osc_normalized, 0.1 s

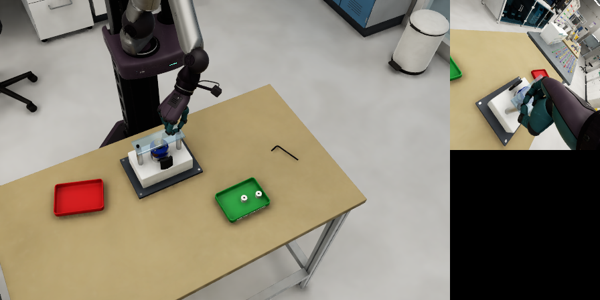R 505 -32 157, 0 1 -100, 45 -89 -1, 0, tips 18 35 106, 19 54 108, 7 45 65, -10 42 58, -22 41 53. Base. Camera 1347 -325 1255, -52 29 -80, 43 90 5

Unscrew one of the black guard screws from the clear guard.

[0.005, 0.002, -0.001, -0.012, -0.005, 0.188, 0.99, 0.000, 0.000, 0.000, 0.000, 0.000, 0.000, 0.000, 0.000, 0.000, 0.000, 0.000, 0.000, 0.000, 0.000, 0.000, 0.000, 0.000, 0.000]
